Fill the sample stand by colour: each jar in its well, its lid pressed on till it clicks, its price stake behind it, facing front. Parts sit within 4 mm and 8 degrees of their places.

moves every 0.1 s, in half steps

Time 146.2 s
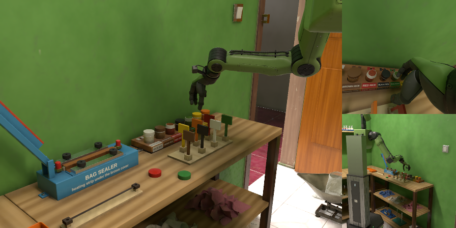C518 R524593569492600502472496596050t515514624i524579625m506580626r490540566e609543527

R492518407498462502500
R494514408498462502500
R494504408500462502500
R491494411501462504500
R489488413503462505500
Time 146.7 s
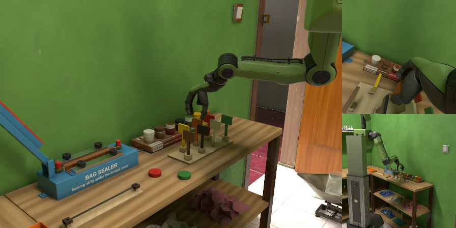C518 R521595543490600498438495578050t515514624i524579625m506580626r490540566e616547515

R482488414505462505500
R475496410505462505500
R469508407506462503500
R463528406504464499500
R461548408503466494500
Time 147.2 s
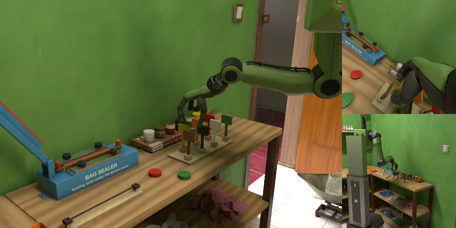C518 R515595520488599499415491552050t515514624i524579625m506580626r490540566e614554497

R467564409502468490500
R475570412502470490500
R486574414502470490500
R496572420502472490500
R501558435503476492500
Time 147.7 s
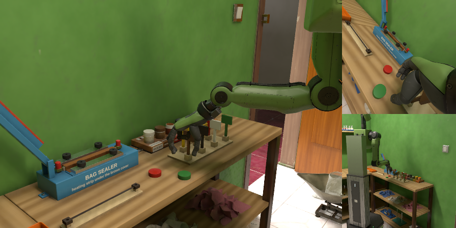C518 R510614498498600499404498526050t515514624i524579625m506580626r490540566e605557477

R502540454503482496500
R502520474500492498500
hold
hold
hold
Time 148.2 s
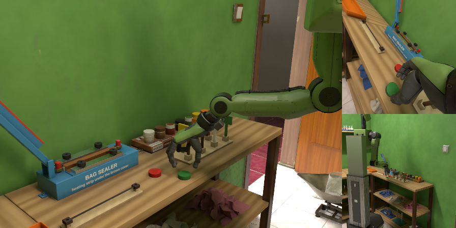C518 R510619492500600500402500519050t515514624i524579625m506580626r490540566e604557473

R500514500
R500528502
R500534502
R500530502t500505500i500496500m500495500
R500524502500500500500i500495500
